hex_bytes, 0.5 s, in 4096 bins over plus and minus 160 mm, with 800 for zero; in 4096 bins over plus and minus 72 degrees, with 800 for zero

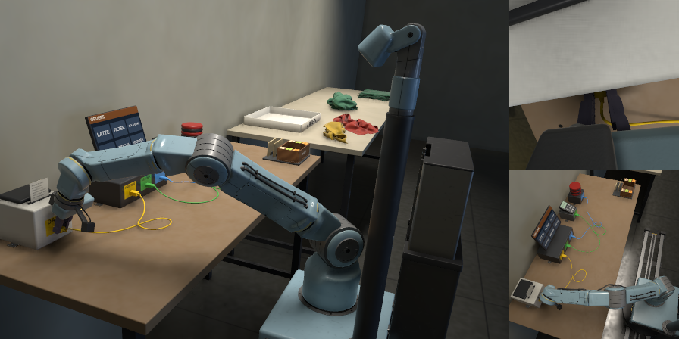R -476 535 1068, -40 90 17, 39 0 92, 16. Base. Camera 583, 2 31 95, 100 -6 0

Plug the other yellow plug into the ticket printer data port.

8098007FF800800800FFF800800800
